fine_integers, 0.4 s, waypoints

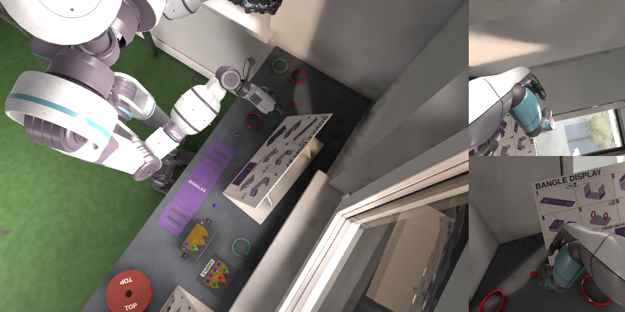R 505 242 87, 52 44 -73, 70 -71 7, 12, tips 24 35 133, 26 81 136, 9 54 92. L 377 366 433, 44 -83 34, -90 -42 13, 12, tips 24 -36 133, 26 -81 135, 9 -54 93. Camera 513 -391 1420, -9 26 -96, 96 29 -1
50535,24153,8664,-25171,-10644,-10357,1206,2399,3545,13330,2591,8147,13576,859,5435,9244,37686,36590,43307,12479,-6402,16414,1170,2432,-3552,13294,2631,-8079,13486,854,-5444,9322

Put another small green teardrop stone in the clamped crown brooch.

59527,32386,6723,-25960,-10013,-9548,1247,2400,3553,13330,2595,8132,13570,860,5439,9236,37735,36600,43221,12515,-6405,16406,1149,2389,-3490,13337,2629,-8094,13493,928,-5447,9288
